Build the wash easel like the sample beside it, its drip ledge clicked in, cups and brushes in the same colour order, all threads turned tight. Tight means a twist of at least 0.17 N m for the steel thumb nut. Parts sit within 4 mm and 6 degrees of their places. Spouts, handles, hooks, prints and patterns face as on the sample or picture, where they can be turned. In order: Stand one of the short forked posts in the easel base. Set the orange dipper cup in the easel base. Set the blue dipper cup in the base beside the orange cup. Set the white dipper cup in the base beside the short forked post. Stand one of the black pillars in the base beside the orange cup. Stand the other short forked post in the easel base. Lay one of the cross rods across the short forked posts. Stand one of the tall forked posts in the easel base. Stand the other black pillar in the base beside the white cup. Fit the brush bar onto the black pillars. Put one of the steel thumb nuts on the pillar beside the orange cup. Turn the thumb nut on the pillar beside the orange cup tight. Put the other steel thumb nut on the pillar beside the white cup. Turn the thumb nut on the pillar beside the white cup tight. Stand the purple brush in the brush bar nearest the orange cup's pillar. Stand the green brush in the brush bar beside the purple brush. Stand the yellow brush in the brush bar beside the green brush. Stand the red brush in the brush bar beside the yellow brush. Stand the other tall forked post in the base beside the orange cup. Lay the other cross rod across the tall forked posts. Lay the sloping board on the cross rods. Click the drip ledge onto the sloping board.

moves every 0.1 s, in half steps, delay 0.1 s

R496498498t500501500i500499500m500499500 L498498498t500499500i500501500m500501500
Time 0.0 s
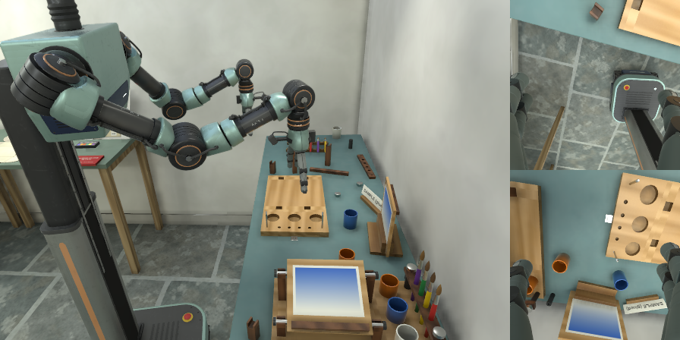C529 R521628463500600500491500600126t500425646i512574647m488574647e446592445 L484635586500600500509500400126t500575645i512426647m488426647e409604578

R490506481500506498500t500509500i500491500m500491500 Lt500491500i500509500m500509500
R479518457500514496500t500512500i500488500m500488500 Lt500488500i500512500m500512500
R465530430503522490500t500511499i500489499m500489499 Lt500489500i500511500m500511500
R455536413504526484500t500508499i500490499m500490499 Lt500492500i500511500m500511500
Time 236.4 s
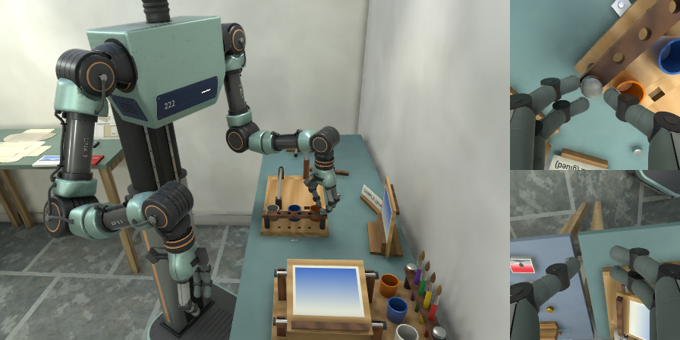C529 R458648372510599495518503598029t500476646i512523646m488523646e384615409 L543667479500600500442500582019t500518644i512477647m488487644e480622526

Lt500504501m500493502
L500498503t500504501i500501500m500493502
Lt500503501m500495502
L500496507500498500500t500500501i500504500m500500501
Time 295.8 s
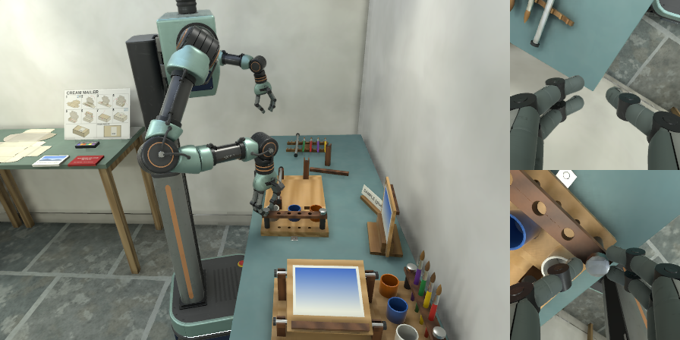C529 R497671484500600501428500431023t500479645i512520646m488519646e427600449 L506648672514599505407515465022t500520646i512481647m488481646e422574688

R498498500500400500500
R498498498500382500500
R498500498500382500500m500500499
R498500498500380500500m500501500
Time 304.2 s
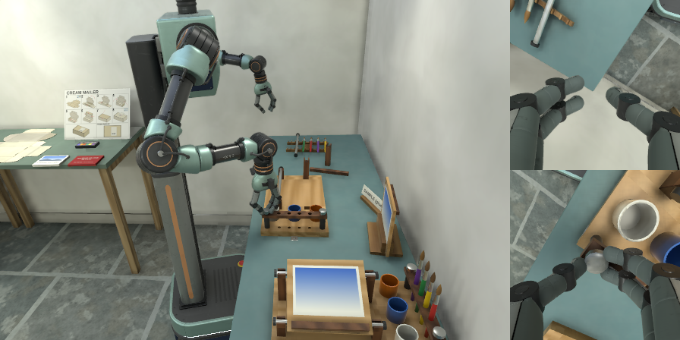C529 R497671483500600500588500548014t500484644i512516646m488513646e426599448 L506648672514599506407515465022t500520646i512481647m488481646e422574688

R500498502500554500500t500530483i500476489m500475487
R500498502500534500500
hold
hold
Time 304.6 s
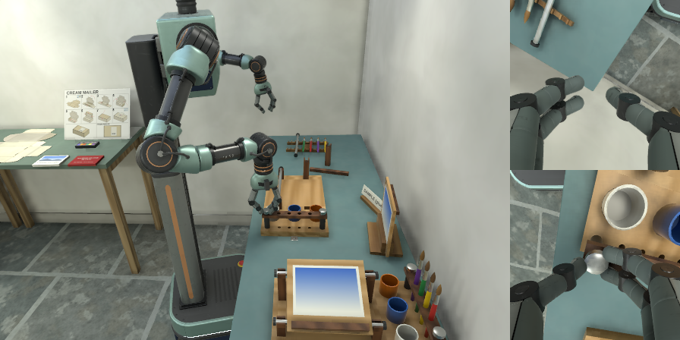C529 R496671483500600500598500518013t500484644i512516645m488513646e426599449 L506648672514599505407515465022t500520646i512481647m488481646e422574688

hold
R500498502500528500500
R500498502500552500500
R502498502500544500500
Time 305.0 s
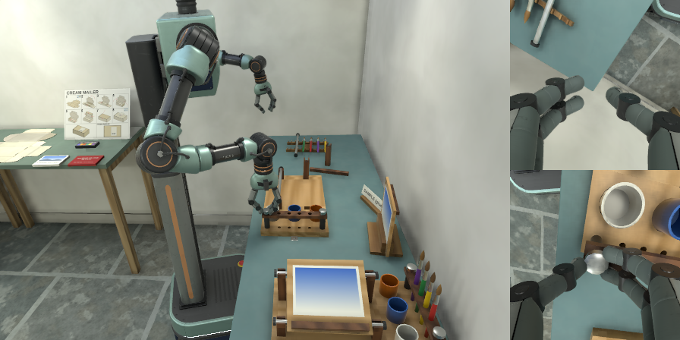C529 R496671483500600500599500513013t500484644i512516645m488513646e426599449 L506648672514599505407515465022t500520646i512481647m488481646e422574688

hold
R502498502500506500500
hold
R502498502500508500500
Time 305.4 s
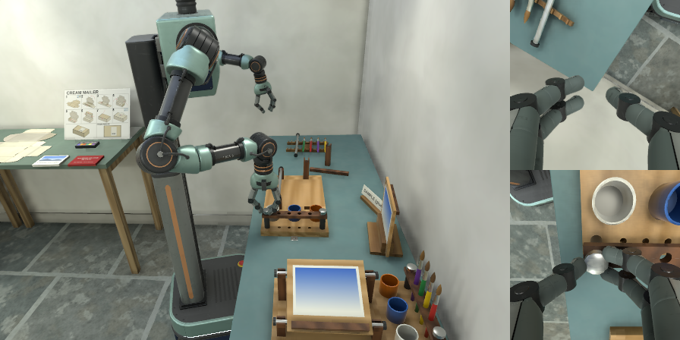C529 R496671483500600500600500495013t500484644i512515645m488513646e426599449 L506648672514599506407515465022t500520646i512481647m488481646e422574688

R502498502500530500500
R502498502500550500500
R502498502500542500500
hold
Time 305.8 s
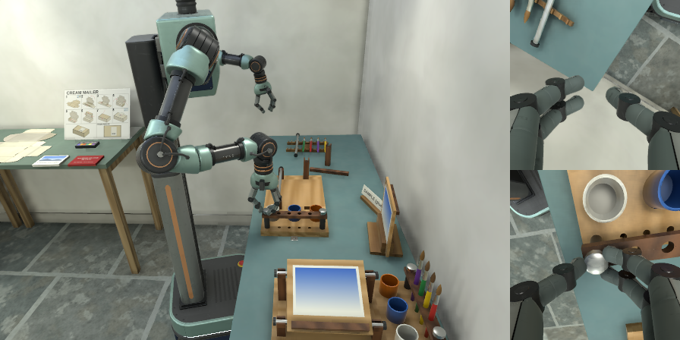C529 R496671483499600500597501474013t500484644i512515645m488513646e426600449 L506648672514599506407515465022t500520646i512481647m488481646e422574688

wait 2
Rt500516493i500488496m500487495
Rt500499500i500499500m500499500
Rt500499500i500501500m500501500
Rt500498500i500503500m500502500
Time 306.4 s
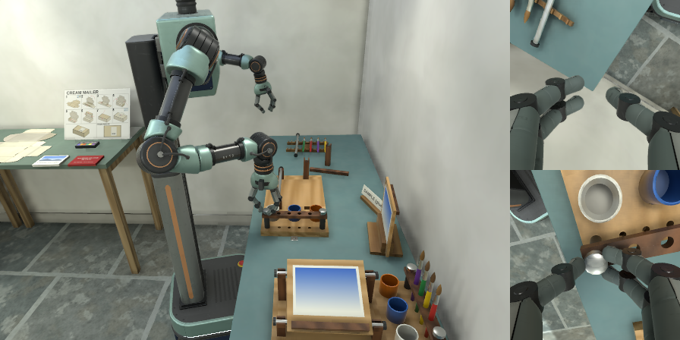C529 R496671484499600500596501471015t500482645i512515646m488514646e426600449 L506648672514599505407515465022t500520646i512481647m488481646e422574688

Rt500498499i500504500m500502499
hold
Rm500502500
hold
Rm500501500
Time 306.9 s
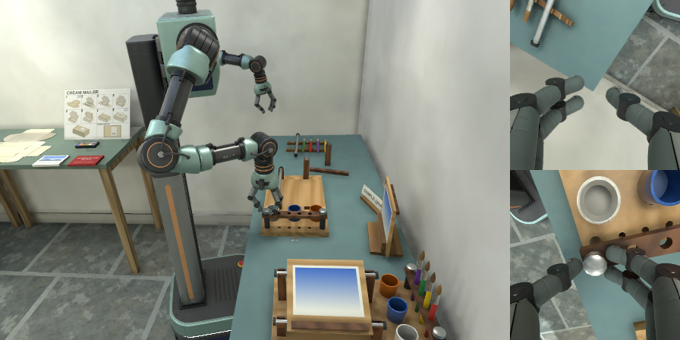C529 R497671484499600500595501470023t500479644i512519646m488517646e426600450 L506648672514599505407515465022t500520646i512481647m488481646e422574688

hold
R498492500
R498480500
R498472498t500500501m500503500
R498470498i500501500
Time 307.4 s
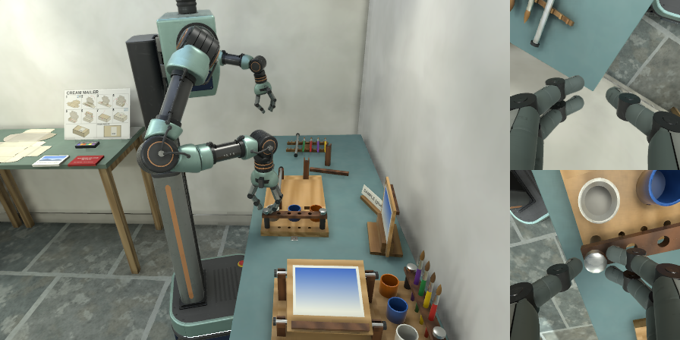C529 R496669484499600500595500469023t500479644i512519646m488518646e427599448 L506648672514599505407515465022t500520646i512481647m488481646e422574688

R498476498t500499501i500502501m500503501
hold
hold
Rt500499500i500501500m500501500
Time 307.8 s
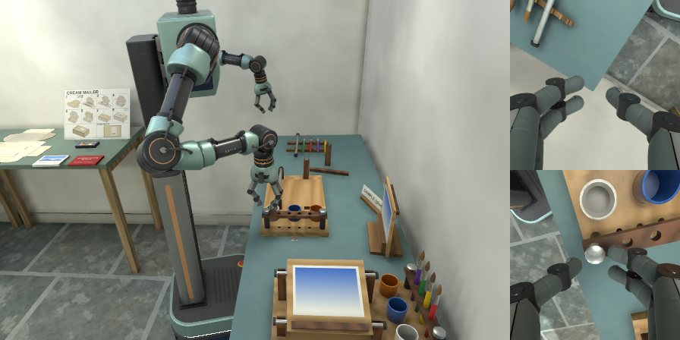C529 R496665484499600500595501470026t500478645i512521647m488521647e429595443 L506648672514599505407515465022t500520646i512481647m488481646e422574688

hold
R514494498
R541486495
R573480490500502500500
R593478489
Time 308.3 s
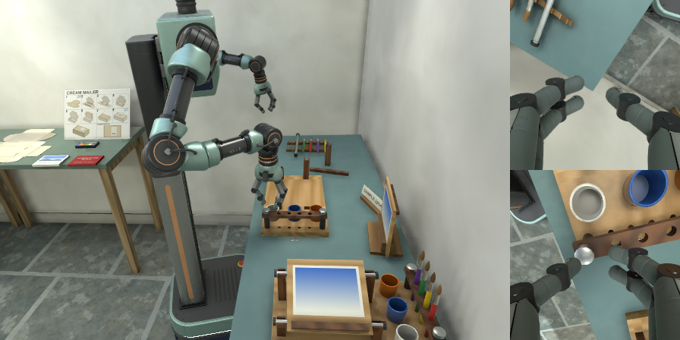C529 R502663483499600500595501469028t500477645i512522646m488522647e432597443 L506648672514599505407515465022t500520646i512481647m488481646e422574688

R608482488
R610488488500502498500
R608496488
R608504488
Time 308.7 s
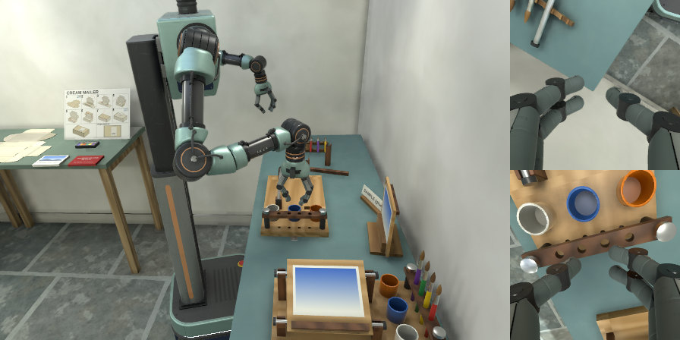C529 R521660481499600500595501468028t500477645i512522646m488522647e448606449 L506648672514599505407515465022t500520646i512481647m488481646e422574688

R593514489500498500500
R573522490
R544522493498498498500
R519512495498498498500
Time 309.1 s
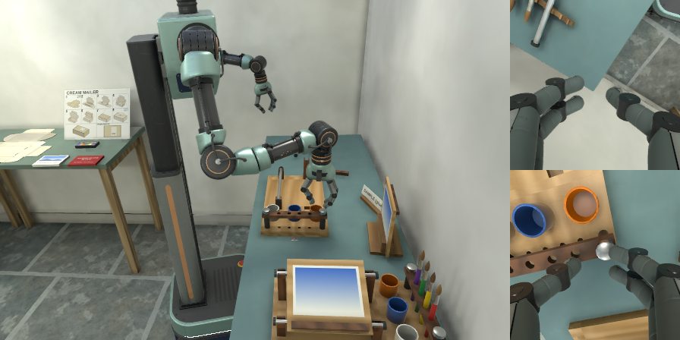C529 R542664479499600501595501469028t500477645i512522646m488522647e464613460 L506648672514599505407515465022t500520646i512481647m488481646e422574688

R500502498
hold
hold
hold
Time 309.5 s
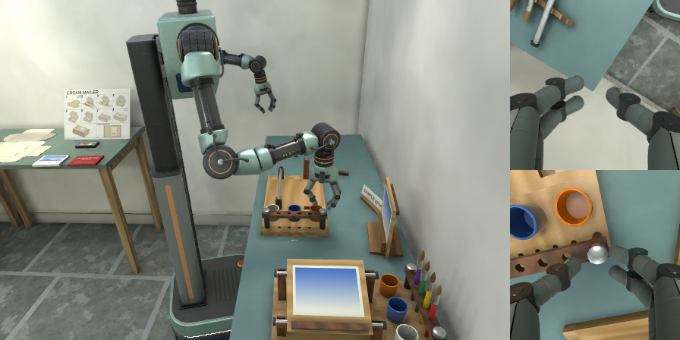C529 R543665479500600500595500469028t500477645i512522646m488522647e465613462 L506648672514599505407515465022t500520646i512481647m488481646e422573688

R500510498
R500522498
R500530498
R498528500
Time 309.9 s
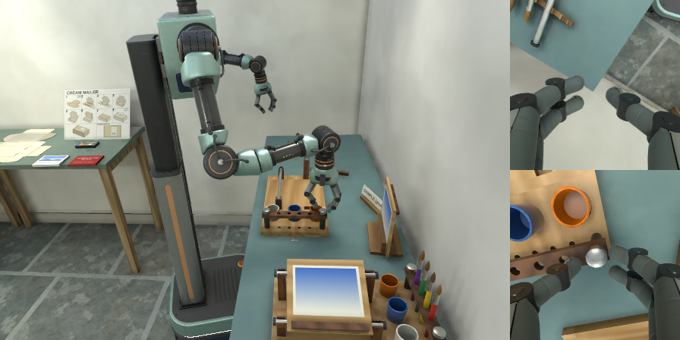C529 R543667478500600500595500469028t500477645i512522646m488522647e465614463 L506648672514599505407515465022t500520646i512481647m488481646e422574688

R498516500
hold
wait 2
Rt500504500i500495500m500495500
hold
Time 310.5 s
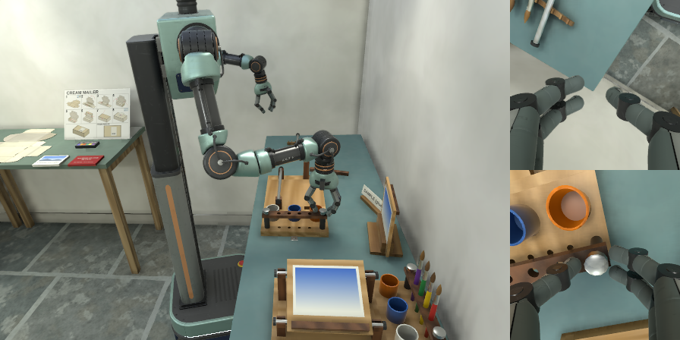C529 R543671479500600500595500469028t500477645i512522646m488522647e465615464 L506648672514599505407515465022t500520646i512481647m488481646e422574688

Rt500504500i500495500m500495500
Rt500504500i500495500m500495500
Rt500499500i500495500m500495500
Rt500505498i500495498m500495498
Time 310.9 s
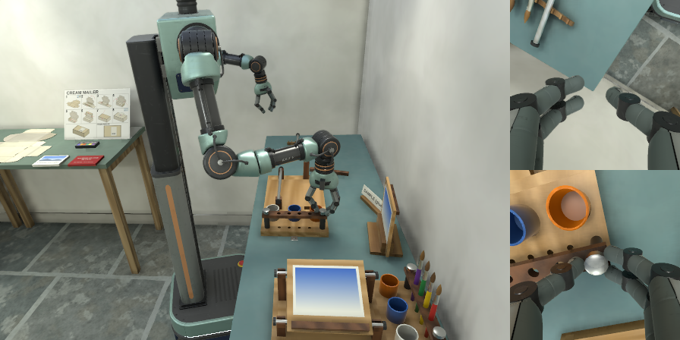C529 R543671479500600500595500469019t500481646i512517647m488516647e465615464 L506648672514599505407515465022t500520646i512481647m488481646e422574688

Rt500519492i500486494m500486494
R496500499t500530484i500478489m500478489
Rt500532482i500476488m500476488
Ri500475488m500475488
hold
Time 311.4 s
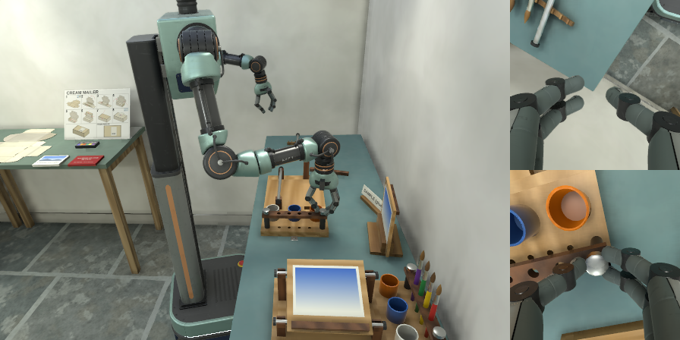C529 R543671479500600500595500469014t500484644i512515646m488515646e465615464 L506648672514599505407515465022t500520646i512481647m488481646e422574688

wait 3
R498496498
hold
hold
R498496498500512500500
R498496498500524500500
R498496498500536500500
R498496498500542500500
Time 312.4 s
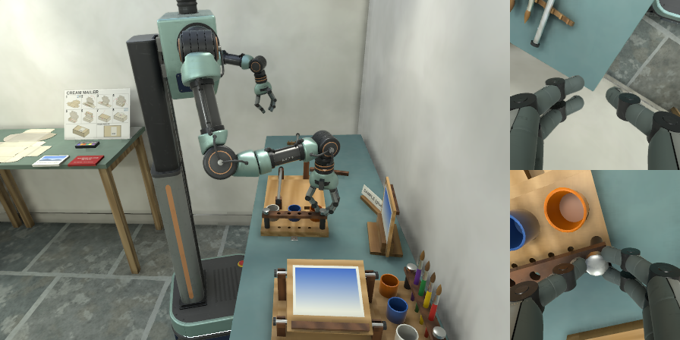C529 R543671479500600500592500462014t500484644i512514646m488515646e465615464 L506648672514599505407515465022t500520646i512481647m488481646e422574688

R498498498500530500500
hold
hold
R498496498500522500500
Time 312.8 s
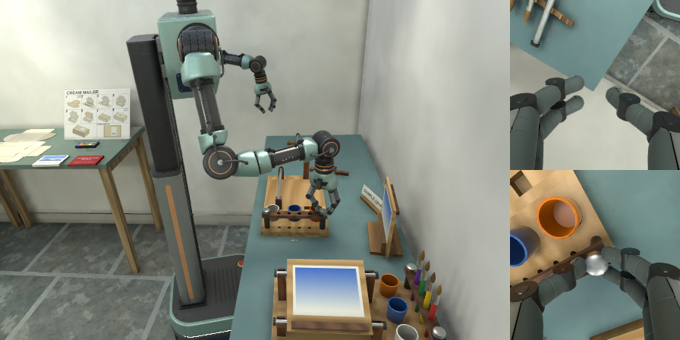C529 R543671479500600500584500445014t500484644i512514646m488515646e465615464 L506648672514599505407515465022t500520646i512481647m488481646e422573688

R498496498500538500500
R498498498500532500500
hold
hold
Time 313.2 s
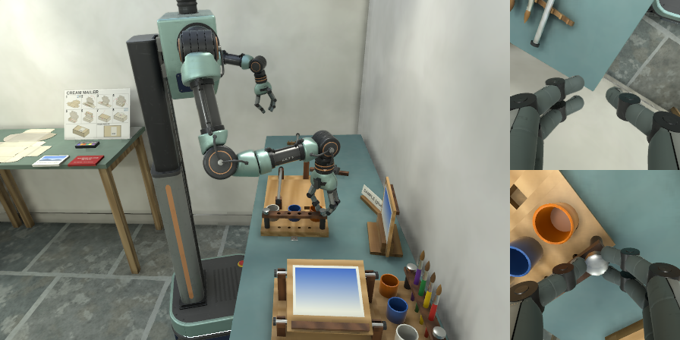C529 R543671479500600500574500432014t500483644i512514646m488515646e465615465 L506648672514599505407515465022t500520646i512481647m488481646e422574688

Rt500524488i500482492m500480491
Rt500509497i500494498m500493498
Rt500499500i500501500m500501500
Rt500498500i500502500m500502500
R496498497t500498500i500503500m500502500
Rt500498500i500504500m500502500
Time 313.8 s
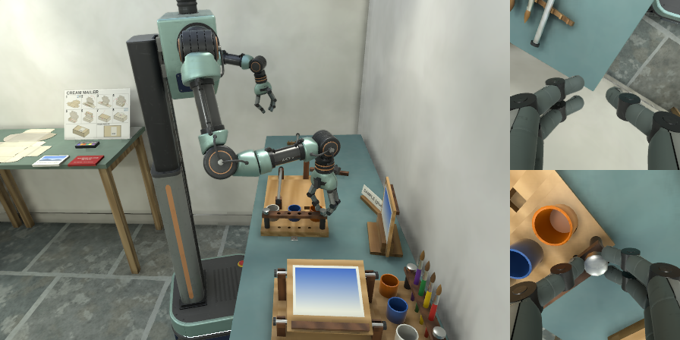C529 R543671479500600500573500431018t500481645i512515646m488517647e465615465 L506648672514599505407515465022t500520646i512481647m488481646e422574688

hold
Ri500503500
Rt500501500i500501500
Rt500501500i500502500m500502500
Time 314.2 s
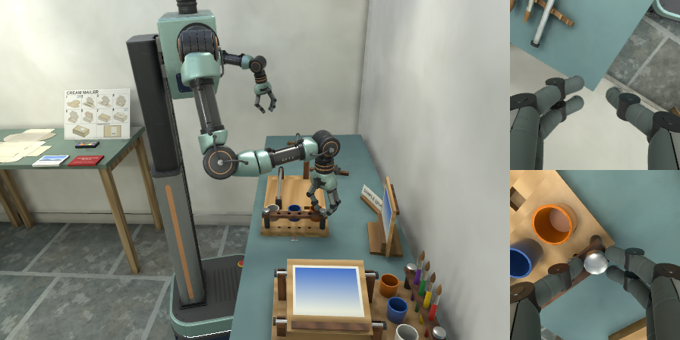C529 R543671478500600500572500431023t500479645i512519646m488519647e465615464 L506648672514599505407515465022t500520646i512481647m488481646e422574688

Rt500499500i500502500
Rm500502500
R498496500t500498501i500502501
R498486500
R498476498i500501500
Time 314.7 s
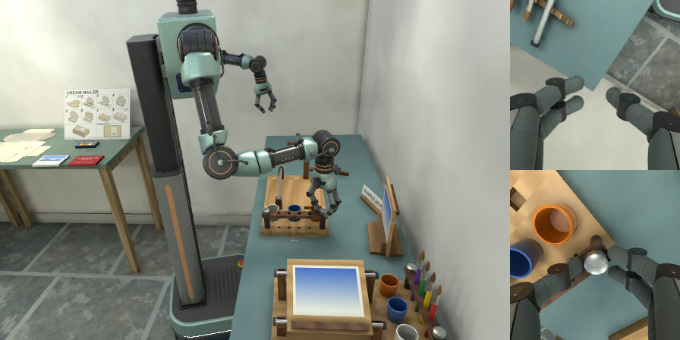C529 R543670479500600500572500431026t500478645i512521647m488521647e465615464 L506648672514599505407515465022t500520646i512481647m488481646e422574688

R498470498
R498470500
R498482500
hold
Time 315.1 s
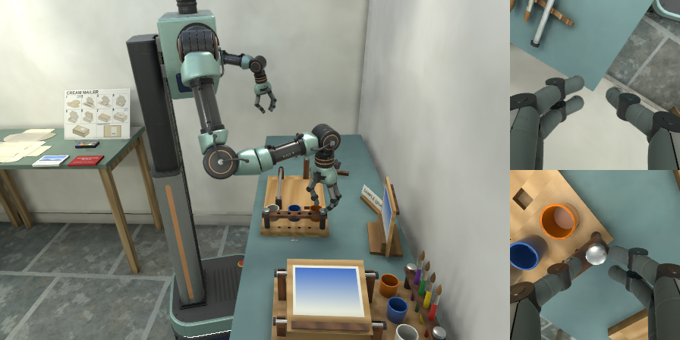C529 R543666479500600500572500431027t500477646i512522646m488521647e465614462 L506648672514599505407515465022t500520646i512481647m488481646e422574688

hold
hold
R521492522494500497500t500502499m500499499 L514498476495504495500
R545486546488500496500t500509497i500494499m500493498 L530498452489508492500
R569478572483498495500t500503500i500497500m500497500 L544500428484510487500
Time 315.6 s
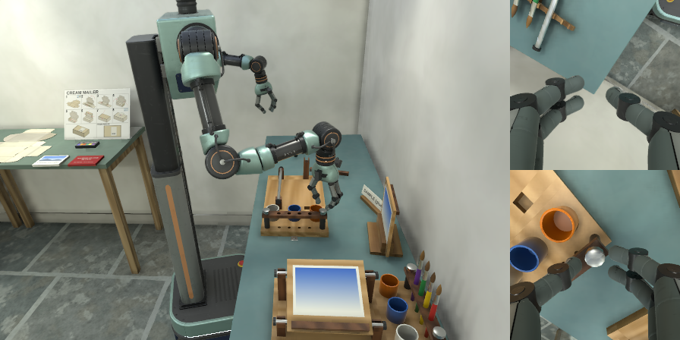C529 R546664481501600498572498431025t500478645i512522646m488521646e467614464 L508648669516599503407516466022t500520646i512481647m488481646e422576687

R576476578481494495500t500507498i500495499m500495499 L546500417482512485500
R569476574483492495500t500516494i500487496m500488496 L537500403479510480500
R551482557485494495500t500498501i500500501m500501501 L522498396477508480500
R527488531490496496500 L500498392477506480500
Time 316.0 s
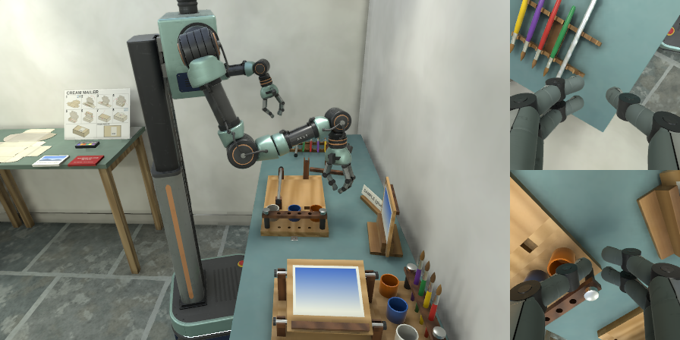C529 R559660494504599487574489434009t500488643i512515645m488514645e479619490 L516648655525596491407521470022t500520646i512481647m488481646e423596674

L486498392475506480500
R499498496 L469498395473504479500
Ri500501500 L458498400473502481500
L447500404474500484500
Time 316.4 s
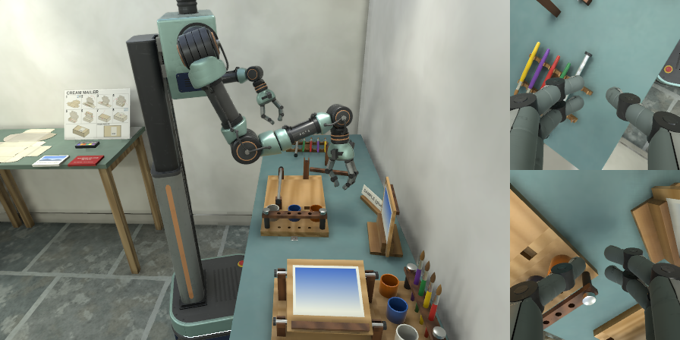C529 R563659498505598483575485436019t500481645i512518647m488518647e482618497 L514648630539588471410530469022t500520646i512481647m488481646e415602665

L440502409474500486500
L433500416476500486500
L430500421476500486500
L438500435480500488500
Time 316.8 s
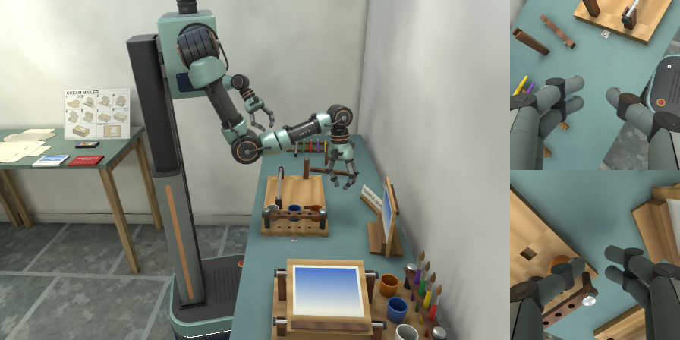C529 R563659498505598483575485436019t500481645i512518647m488518647e482618497 L502648612548577457413534463022t500520646i512481647m488481646e399600655

L452500449483500491500
L474500471
L489500490
hold
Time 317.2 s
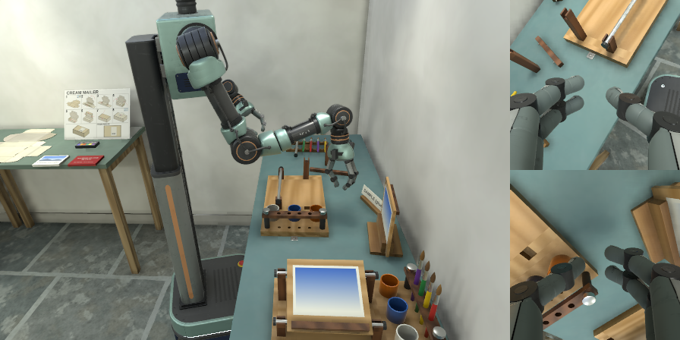C529 R563659498505598483575485436019t500481645i512518647m488518647e483618497 L494648603552570450415535460022t500520646i512481647m488481646e386597645

hold
hold
hold
L496498497
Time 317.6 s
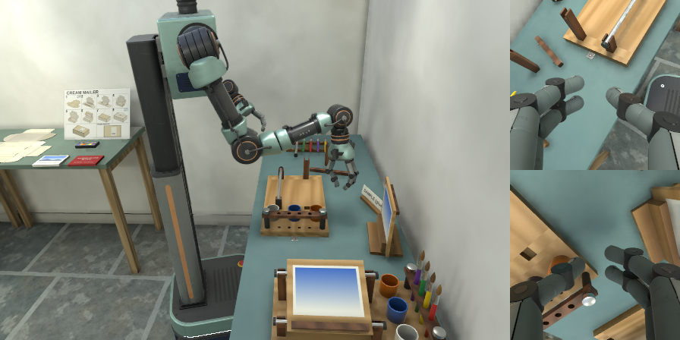C529 R563659498505598483575485436019t500481645i512518647m488518647e483618497 L494648603552570450415534460022t500520646i512481647m488481646e386596645

hold
L498498498
hold
hold
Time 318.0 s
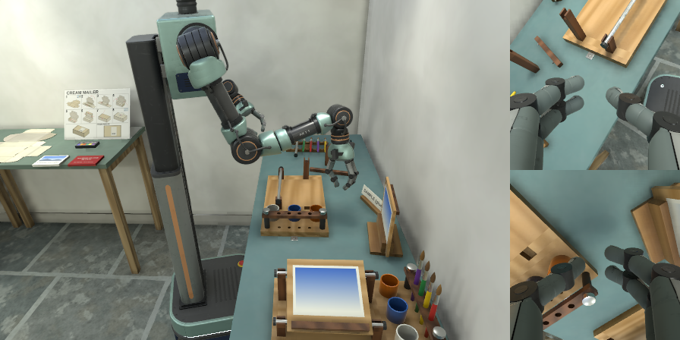C529 R563659498505598483575485436019t500481645i512518647m488518647e483618497 L494648603551570450415534460022t500520646i512481647m488481646e386596645

hold
B501502502
B503509510
B507521520
B510533531
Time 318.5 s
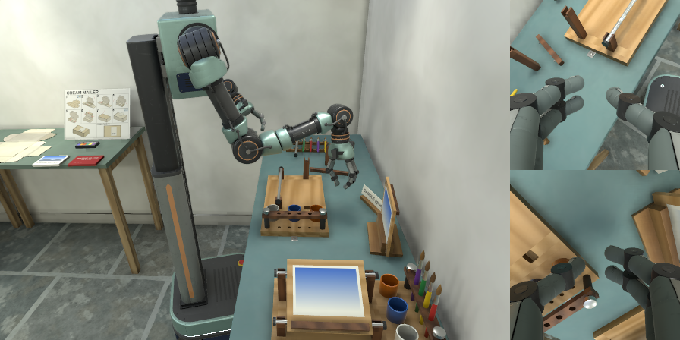C529 R564659501506598483576485437019t500481645i512518647m488518647e483618498 L493648605552570452416535459022t500520646i512481647m488481646e385597646

B514544541
B516553551
B518559557
B518564562
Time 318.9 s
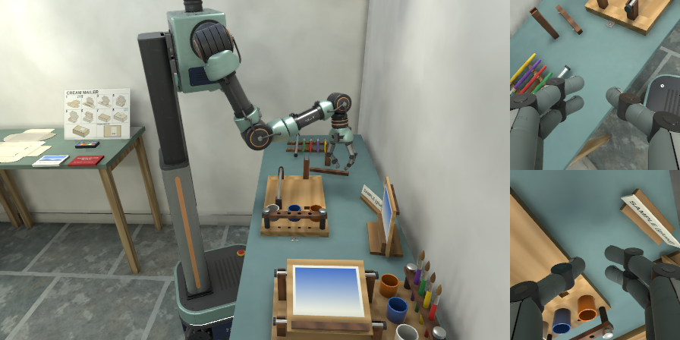C529 R571659532507598484582485445019t500481645i512518647m488518647e491618522 L490648628557570457420534451022t500520646i512481647m488481646e378596658

B519567564
B519567565
B518565563
B517562561
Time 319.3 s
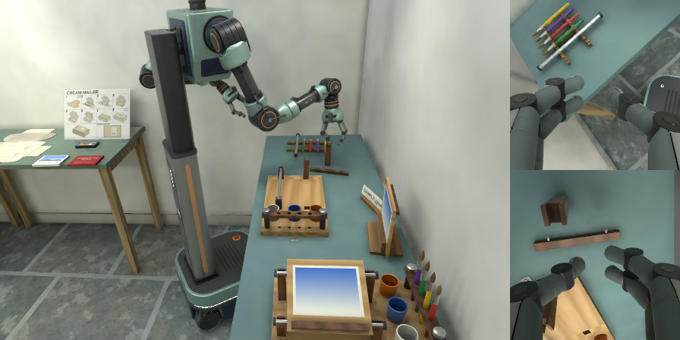C529 R575659593510598485592485463019t500481645i512518647m488518647e499618561 L477648671565570469432534435022t500520646i512481647m488481646e363596674

B517558556
B515550549
B513541540
B510531531
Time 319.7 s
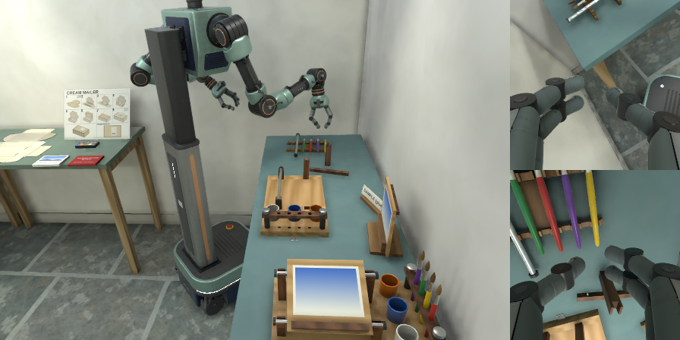C529 R570659639513598487596485477019t500481645i512518647m488518647e500618597 L461648700569570479443534426022t500520646i512481647m488481646e347596687

B507520520
hold
hold
hold
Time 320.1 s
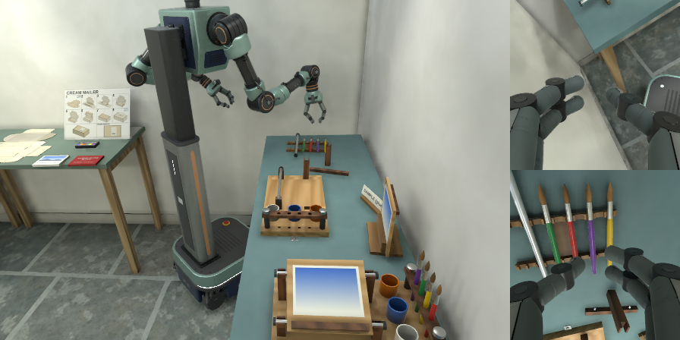C529 R567659653513598487597485482019t500481645i512518647m488518647e499618611 L455648709570570482446534423022t500520646i512481647m488481646e341597690

hold
hold
hold
hold
